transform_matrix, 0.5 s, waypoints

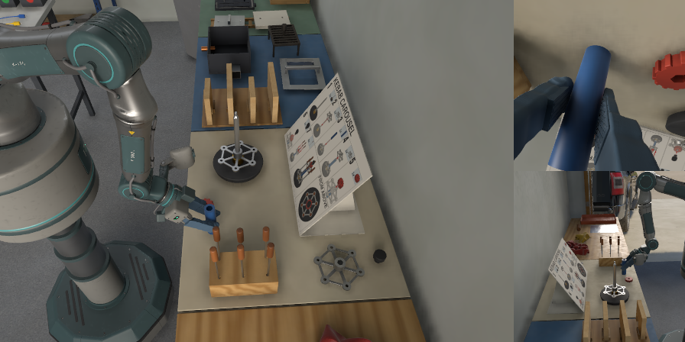R 442 -298 53, 67 -25 -70, 34 94 0, 29. Base. Camera 291 -896 944, 28 59 -75, 90 -43 1
matrix: -0.658 0.342 0.670 0.442 0.236 0.940 -0.248 -0.298 -0.715 -0.005 -0.699 0.053; gripper: 0.029
base: 0.000 0.000 0.000

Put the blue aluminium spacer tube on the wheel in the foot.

matrix: -0.657 0.343 0.671 0.444 0.235 0.939 -0.249 -0.297 -0.716 -0.006 -0.698 0.074; gripper: 0.000
